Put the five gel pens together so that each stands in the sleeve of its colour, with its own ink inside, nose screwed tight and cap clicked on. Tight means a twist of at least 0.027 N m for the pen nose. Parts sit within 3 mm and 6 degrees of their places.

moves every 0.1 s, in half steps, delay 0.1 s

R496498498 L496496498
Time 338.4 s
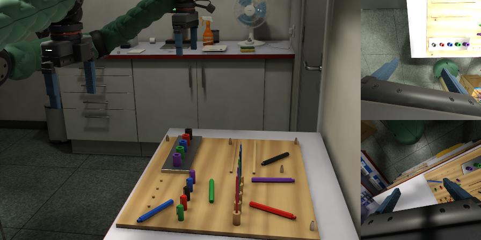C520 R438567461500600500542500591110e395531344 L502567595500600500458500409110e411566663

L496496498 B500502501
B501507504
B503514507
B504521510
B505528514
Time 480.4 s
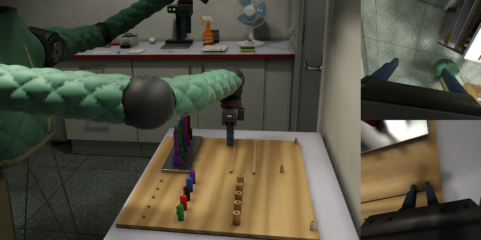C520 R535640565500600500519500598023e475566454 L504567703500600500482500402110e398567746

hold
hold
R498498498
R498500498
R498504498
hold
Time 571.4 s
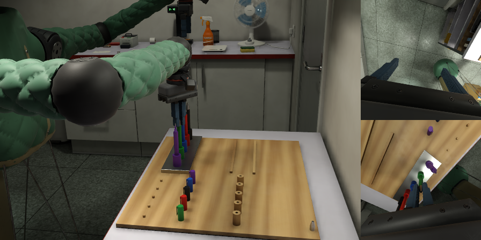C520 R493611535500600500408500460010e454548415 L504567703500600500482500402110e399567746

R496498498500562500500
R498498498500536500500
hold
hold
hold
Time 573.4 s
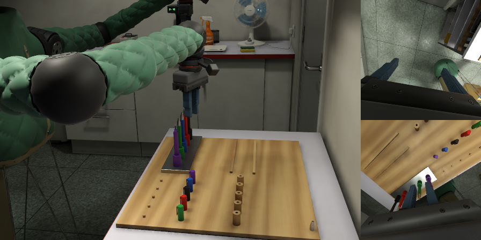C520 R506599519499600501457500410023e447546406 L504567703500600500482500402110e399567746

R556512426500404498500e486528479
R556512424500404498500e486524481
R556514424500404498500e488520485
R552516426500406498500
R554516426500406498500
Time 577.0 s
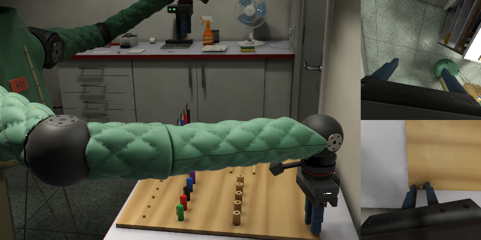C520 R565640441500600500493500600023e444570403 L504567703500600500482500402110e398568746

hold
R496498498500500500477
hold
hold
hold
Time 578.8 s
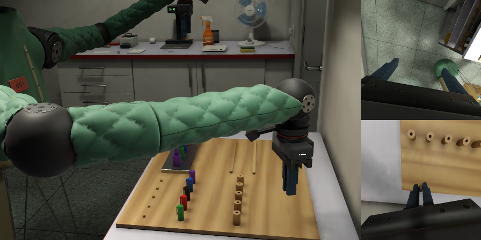C520 R550620457501600500484501599010e438561396 L503567703500600500482500402110e398568746

R409446594500488502500
R409452592500488502500
R407450594500488502500
R408452596502488502500
R406452597502488502500
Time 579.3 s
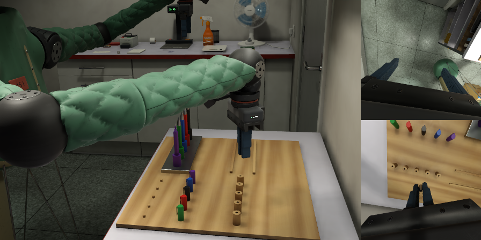C520 R528608481501600499474501597010e436556394 L504567703500600500482500402110e398567746

R407456594500488502500e518478518
R406456597500488502500
R410458596500488502500
R409462594502488502500
R413468588502488500500
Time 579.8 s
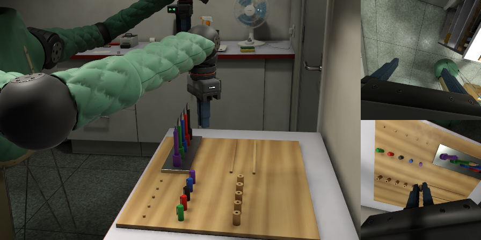C520 R506598506500600499464501593010e440550398 L504567703500600500482500402110e399567746

R420476579502490500500e532486535
R435492567500492502500e532490533
R447510554500494502500
R467526532500494502500
R483532514
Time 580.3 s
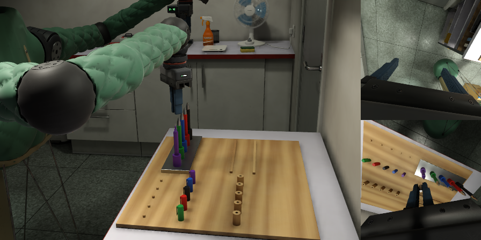C520 R491598522500600499457500590010e446549404 L504567703500600500482500402110e399567746

R494526501
R496518498
R498508500
R498504500
hold
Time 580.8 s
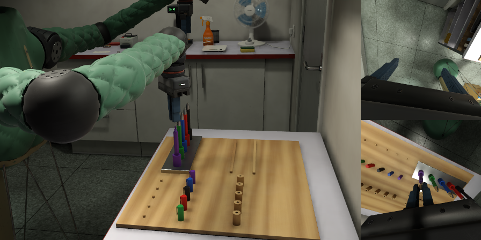C520 R490602523499600500457500590010e446552405 L504567703500600500482500402110e398567746

hold
hold
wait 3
R498506498
R498516498
R498520498
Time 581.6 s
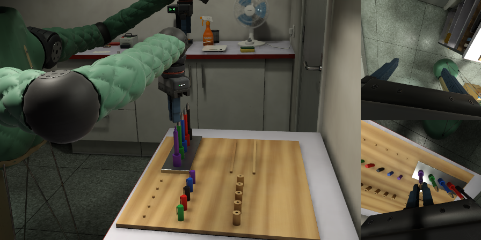C520 R490604523499600500457500590010e446553404 L504567703500600500482500402110e399567746

R498518498
R498512498
R498508498
hold
R498502498
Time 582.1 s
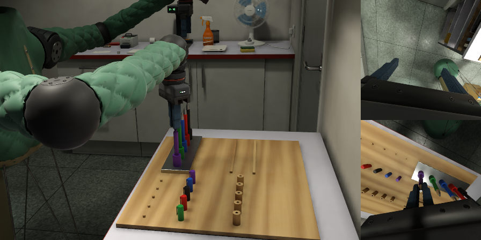C520 R491608523499600500457500590010e446555404 L504567703500600500482500402110e399567746

R498502498
R498504498
R498506498
R498506498
hold
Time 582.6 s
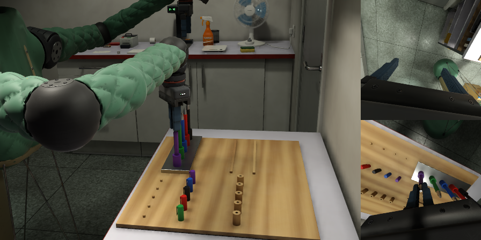C520 R491609522499600500457500590010e446556404 L504567703500600500482500402110e399567746

hold
R498502498500544500500e504500504
R498502498500590500500
R498500498500612500500
R498500500500618500500e507496509
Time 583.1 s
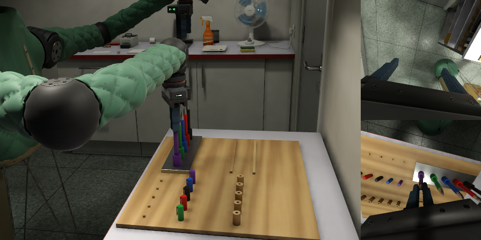C520 R491609522500600500495500600010e446555404 L504567703500600500482500402110e398567746

R498502500500616500500
R498502500500616500500
R498500498500616500500
R498502498500616500500e504500504
R498502498500618500500
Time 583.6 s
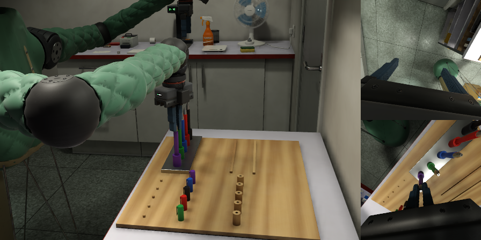C520 R491610523499600500582501557010e446553404 L504567703500600500482500402110e399567746

R498502498500618500500
R498502498500618500500e505496506
R498502498500616500500
R498502498500616500500
R498502498500618500500
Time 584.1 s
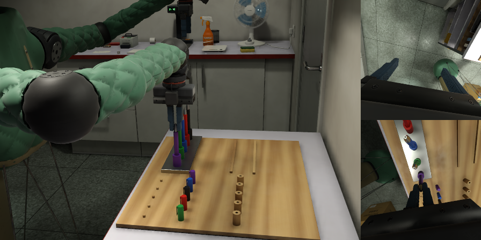C520 R491610523500600500592501460010e446552404 L504567703500600500482500402110e399567746

R498502498500616500500
R498502498500616500500e505492506
R498502498500618500500
R498502498500616500500
R498502498500616500500
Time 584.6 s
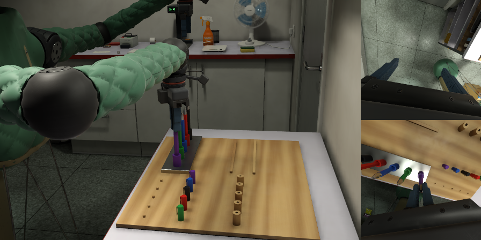C520 R491610523500600500514500401010e446550404 L504567703500600500482500402110e399567746

R498502496500616500500
R496502496500616500500e505494506
R496502498500614500500
R496502498500616500500
R496502498500614500510
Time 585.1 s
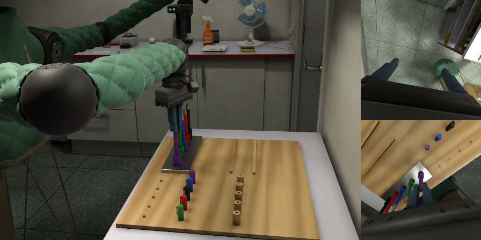C520 R491610522500600500423500436010e445548404 L504567703500600500482500402110e399567746

R498502498500580500507
R498502498500538502500e507496509
hold
R498496498500498500500
R496494500500464498500
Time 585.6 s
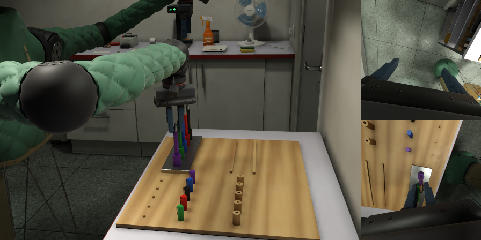C520 R491610522500600500403500477017e445547404 L504567703500600500482500402110e399567746

R496494500500420498500
R496494500500392500500
R498496498500384500500e507512505
R498498498500384500500
R498498498500386500500
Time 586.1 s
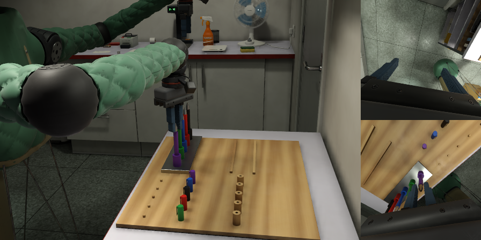C520 R491610522500600500446500416017e446549404 L504567703500600500482500402110e399567746

R498498498500386500500e507508507
R498498498500384500500
R498496498500384500500
R498498498502386500500
R498498498502384500500e504510504
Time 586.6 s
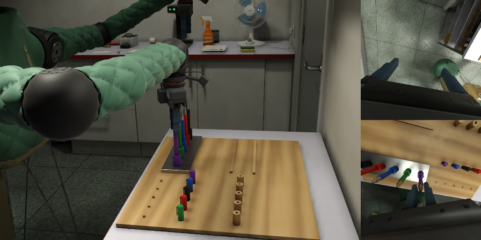C520 R491610523500600500543500410017e446552404 L504567703500600500482500402110e399567746

R498498498500384500500
R498496500500382498500
R498498500500384500500e507510505
R498498498500386500500
R498498498500386500500
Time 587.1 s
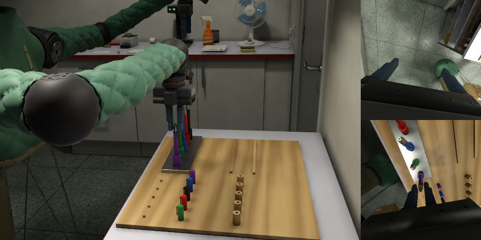C520 R491610523500600500599500490017e446553404 L504567703500600500482500402110e399567746

R496498498502386500500e505506506
R498498496500384500500
R498496496500384500500
R498498498500386500500
R498498500500384500500e507510505
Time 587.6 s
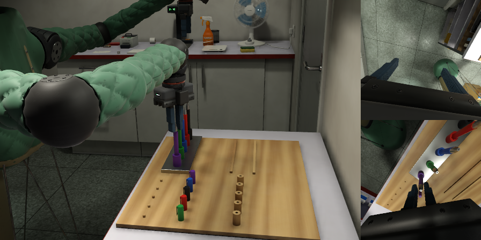C520 R491610522500600500561500579017e446555404 L504567703500600500482500402110e399567746

R498498500500386500500
R498496500500382500500
R498498498500384500483e507506507
R498498498500414500500
R498498498500456500500
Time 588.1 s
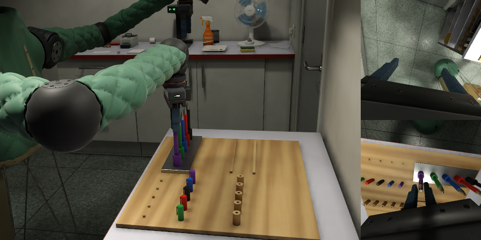C520 R491610523500600500465500594011e446555404 L504567703500600500482500402110e398567746

R496498498
hold
R498498498500530500500
R498498498500572500500
R498498498500604500500e505496506
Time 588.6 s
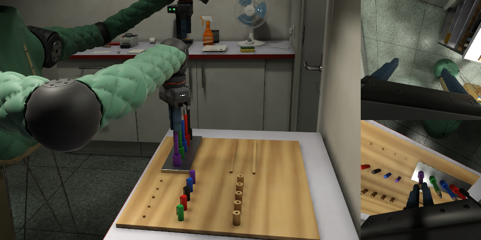C520 R491610523500600499469500595010e446555404 L504567703500600500482500402110e398567746

R498498498500614500500
R498498498500616500500
R498498498500616500500
R498498498500618498500
R498498498500614498500e504498504
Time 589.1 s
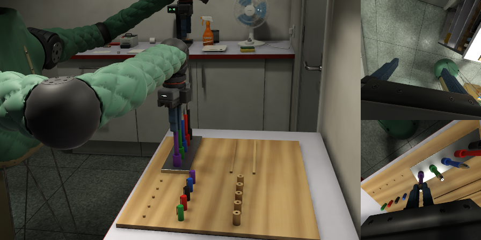C520 R491610523499600500563501577010e446554404 L504567703500600500482500402110e399567746

R498498498500614500500
R498498498500614500500e505492506
R498498498500616500500
R498498498500614498500
R498498498500616498500
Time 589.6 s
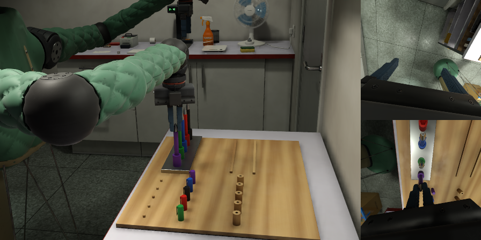C520 R491610522499600500599501487010e446553404 L504567703500600500482500402110e399567746

R496498498500616500500e504498504
R498498498500616500500
R498498498500614500500e505490506
R498498498500616500500
R498498498500616500500
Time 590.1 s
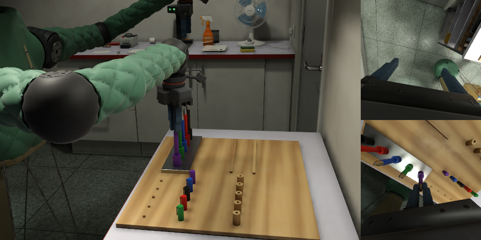C520 R491610522500600500541500409010e446551404 L504567703500600500482500402110e399567746

R498498498500616500500
R498498498500614500500
R498498498500616500500e507490511
R498498498498616500500
R498498498498616500500
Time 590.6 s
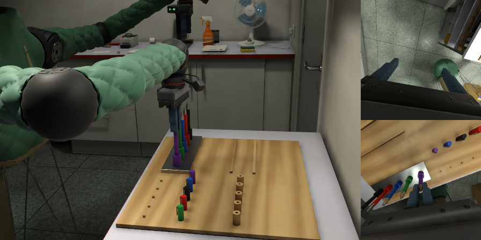C520 R491610522500600500444500417010e446549404 L504567703500600500482500402110e399567746

R498498498500616500500
R498498498500594500510
R498498498500552500507
hold
hold
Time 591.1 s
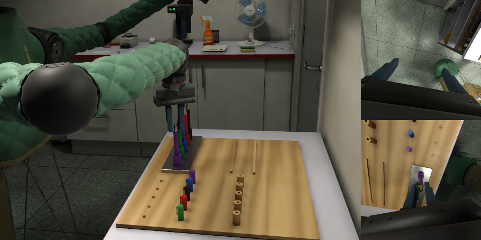C520 R491610522500600500403500477017e446548404 L504567703500600500482500402110e399567746

hold
hold
R498498498500456500500e507502507
R498498498500410498500
R498496498500386498500
R496498498500384500500e507508507
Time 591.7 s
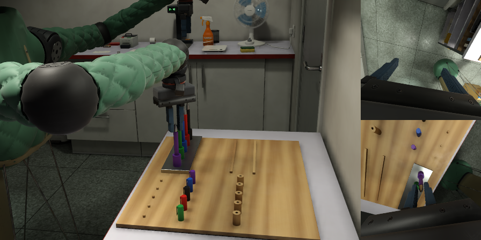C520 R491610522500600500419500441017e446549404 L504567703500600500482500402110e399567746

R496498498500384500500
R498498498500384500500
R498496498500386500500
R498496498500384500500e507508507
R498498498500384500500
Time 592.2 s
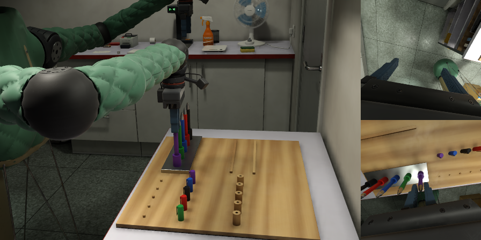C520 R491610522500600500519500402017e446551404 L504567703500600500482500402110e399567746

R498498498502386500500
R498498498502386500500e504512504
R498498498500386500500
R498496500500386500500
R498498500500386500500e507510505
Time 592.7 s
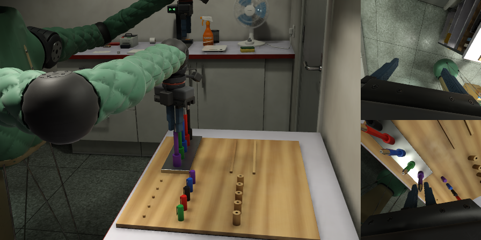C520 R491610522500600500589500454017e446553404 L504566703500600500482500402110e398567746

R498498498502384500500
R498498498500386500500
R498498498500386500500e507504507
R498496498500384498500
R498496498500386500500
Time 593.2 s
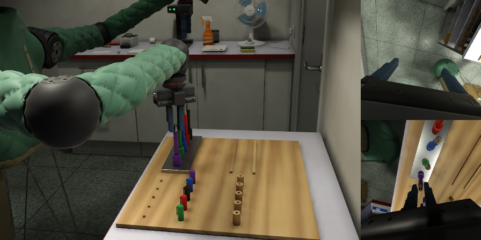C520 R491610523500600500585500553017e446553404 L504567703500600500482500402110e399567746

R496498498500386500500
R498498498500384500500e507508507
R498498498500388500500
R498496498500384500500
R498498498500388500483e507508507
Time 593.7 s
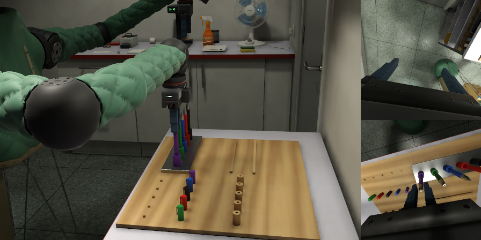C520 R491610523500600499501501600017e446555404 L504567703500600500482500402110e399567746

R498496498500420500500
R498498498500464500500
hold
R498500498500504500500
R498500498500538500500
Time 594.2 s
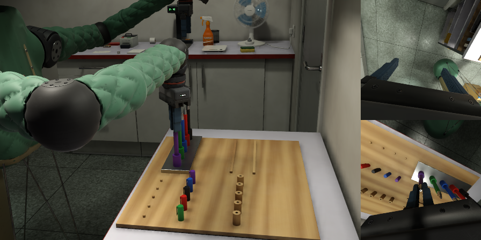C520 R491610522500600499456500590010e446555404 L504567703500600500482500402110e398567746

R498500498500580500500
R496500498502610500500e502498504
R496500498502618500500
R498500498500618500500
R498500498500618500500
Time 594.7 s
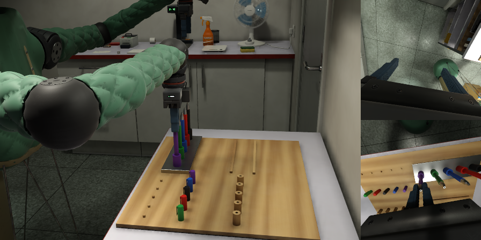C520 R491610522500600500530500595010e446555404 L504567703500600500482500402110e399567746

R498500498500618500500e507496509
R498500498500618500500
R498500498500616500500
R498500498500616500500
R498500498500616500500e505494506
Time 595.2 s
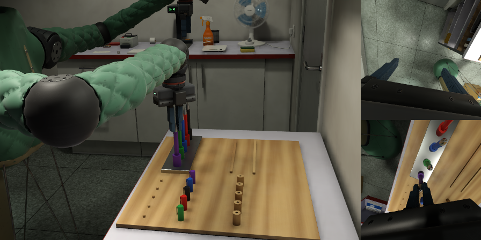C520 R491610522500600500597500523010e446554404 L504567703500600500482500402110e399567746

R498500498500616500500
R498500498500616498500
R498500498500616498500
R498500498500616500500e507498509
R498500498500616500500
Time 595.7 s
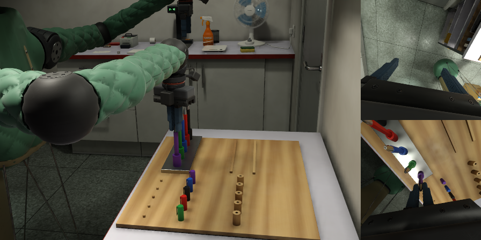C520 R491610522500600500571500430010e446552404 L504567703500600500482500402110e399567746

R498500498500616500500
R498500498500616500500e505494506
R498500498500616500500
R498500498500616500500
R498500498500616500500
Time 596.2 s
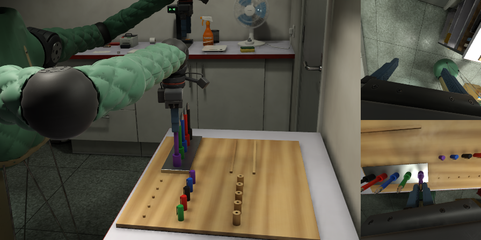C520 R491610523500600500477500403010e446550404 L504567703500600500482500402110e399567746

R498500498500616500500e507494509
R498500498500614500500
R498500498500614500510
R498500498500586500507
R498500498500544500500
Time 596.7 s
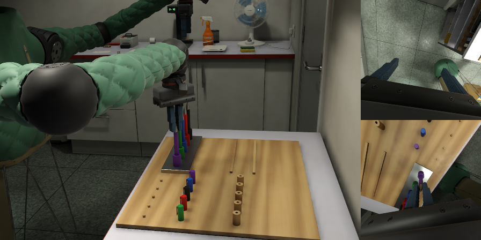C520 R491610523500600500406500467011e446549404 L504567703500600500482500402110e399567746

hold
hold
R496496498500472500500
R496496498500428500500e507504507
R498498498500396500500
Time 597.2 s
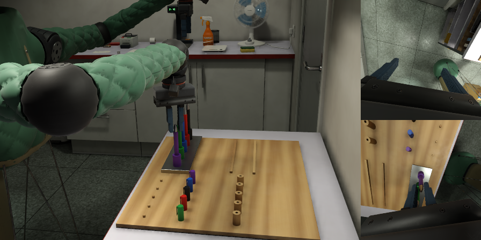C520 R491610522500600500406500465017e446549404 L504567703500600500482500402110e399567746

R498498498500386498500
R498498498500386498500e507512507
R498496498500384500500
R498496498500386500500e507508507
R498498498500384500500
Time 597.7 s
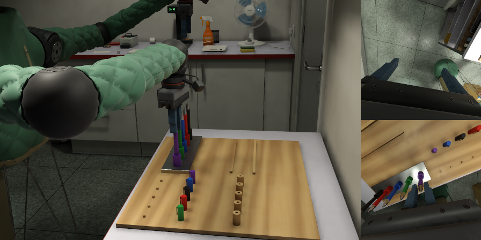C520 R491610522500600500480500402017e446551404 L504567703500600500482500402110e399567746

R498498498500386500500
R498498498500384500500e507510507
R498498498502386500500
R498498498502386500500
R496498498500386500500e507508507
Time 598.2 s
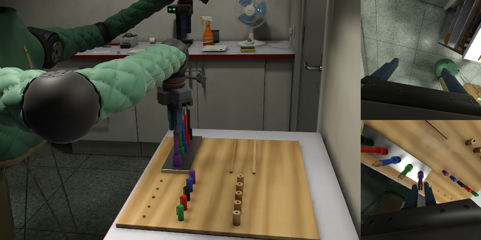C520 R491610522500600500573500431017e446553404 L504567703500600500482500402110e399567746

R498498500500384500500
R498496500500384500500
R498498498502386500500e505506506
R498498498500384500500
R498498498500386500500
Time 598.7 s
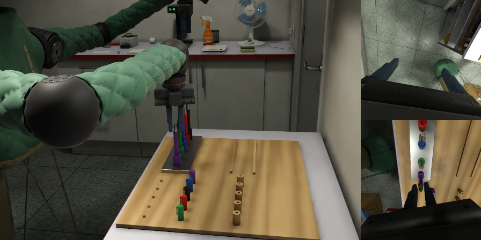C520 R491610522500600500597500526017e446553404 L504567703500600500482500402110e399567746

R498496498500384500500
R498498496500386500500e504506504
R498498498500384500500
R498496500500384500500
R498496500500384500500
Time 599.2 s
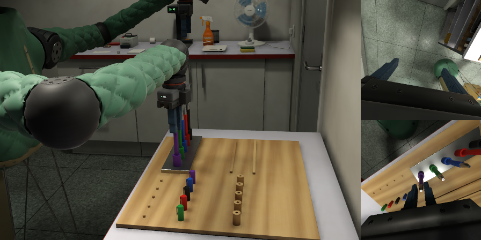C520 R491610522500600500529501596017e446555404 L504567703500600500482500402110e399567746

R498498498502384500500e505506506
R498498498502406500483
R498498498500448500500
R496498498500484500500
hold
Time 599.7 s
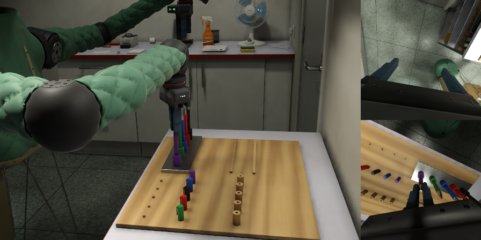C520 R491610523500600500457500590010e446555404 L504567703500600500482500402110e399567746

hold
R498498498
hold
hold
R498498498500546500500
R498498498500590500500
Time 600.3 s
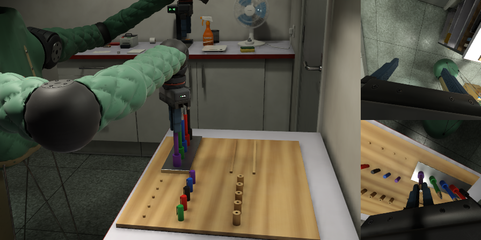C520 R491610522500600500476500597010e446556404 L504567703500600500482500402110e399567746

R498498498500612500500e507498509
R498498498500614500500
R498498498500614500500
R496498498500614500500e505496506
R498498498500614500500
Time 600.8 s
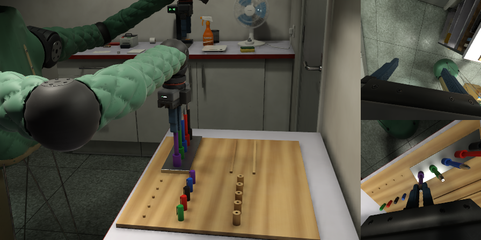C520 R491610522500600500570500572010e446554404 L504567703500600500482500402110e398567746

R498498498500616500500
R498498498500614500500
R498498498500614500500e505494506
R498498498500614500500
R498498498500616500500
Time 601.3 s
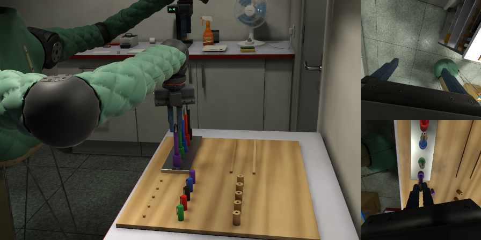C520 R491610522500600500599500489010e446553404 L504567703500600500482500402110e399567746

R498498498500616500500
R498498498500614500500
R498498498500616500500e507496509
R498498498500616500500
R498498498500616500500
